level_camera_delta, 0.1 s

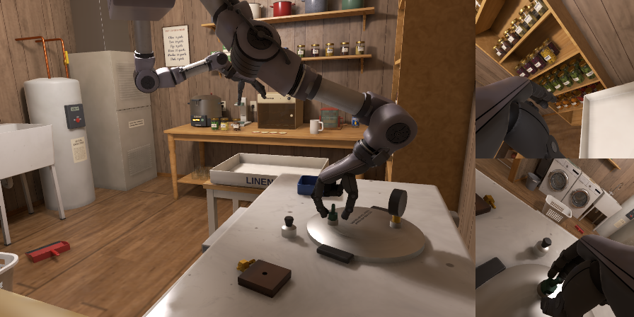R 207 303 698, 0 100 0, -88 0 47, 29, tips 15 25 124, 22 69 126, 5 69 125, -11 40 65, -27 39 58. L 59 105 1519, 20 98 9, -97 21 -15, 96, tips 15 12 123, 26 -105 124, 5 -106 125, -16 -106 122, -40 -102 103. Base. Camera 1210, -1 24 97, 100 3 0

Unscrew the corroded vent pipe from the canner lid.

R497500500500557500499t500500500i500500500m500500500r500500501l500499501 L500500500 B500500500
